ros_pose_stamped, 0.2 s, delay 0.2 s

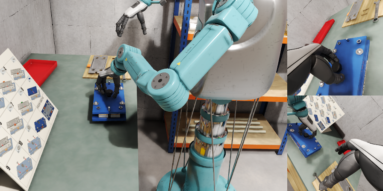R 396 -130 257, 0 0 -100, 89 47 0, 96, tips 15 -12 123, 21 106 124, 4 106 125. L 453 101 71, 0 0 -100, -88 47 0, 38, tips 15 -20 124, 24 -73 125, 6 -73 125. Base. Camera 233 1105 635, 7 -87 -49, -99 -11 5
right_pose: {position: {x: 0.3957, y: -0.1305, z: 0.2569}, orientation: {x: 0.517, y: 0.856, z: -0.002, w: 0.001}}
right_gripper: {position: 0.0960}
right_thumb: {thumb_x: 0.0154, thumb_y: -0.0119, thumb_z: 0.1230}
right_index: {index_x: 0.0208, index_y: 0.1057, index_z: 0.1240}
right_middle: {middle_x: 0.0042, middle_y: 0.1062, middle_z: 0.1255}
left_pose: {position: {x: 0.4530, y: 0.1011, z: 0.0714}, orientation: {x: -0.515, y: 0.857, z: -0.001, w: 0.001}}
left_gripper: {position: 0.0381}
left_thumb: {thumb_x: 0.0154, thumb_y: -0.0195, thumb_z: 0.1240}
left_index: {index_x: 0.0237, index_y: -0.0726, index_z: 0.1254}
left_middle: {middle_x: 0.0063, middle_y: -0.0727, middle_z: 0.1250}
base: {forward: 0.0000, left: 0.0000, turn_left: 0.000}

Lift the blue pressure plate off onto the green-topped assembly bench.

right_thumb: {thumb_x: 0.0153, thumb_y: -0.0120, thumb_z: 0.1230}
right_index: {index_x: 0.0208, index_y: 0.1061, index_z: 0.1241}
right_middle: {middle_x: 0.0041, middle_y: 0.1054, middle_z: 0.1252}
left_gripper: {position: 0.0277}
left_thumb: {thumb_x: 0.0155, thumb_y: -0.0243, thumb_z: 0.1240}
left_index: {index_x: 0.0237, index_y: -0.0649, index_z: 0.1254}
left_middle: {middle_x: 0.0063, middle_y: -0.0661, middle_z: 0.1250}
base: {forward: 0.0001, left: -0.0001, turn_left: 0.000}
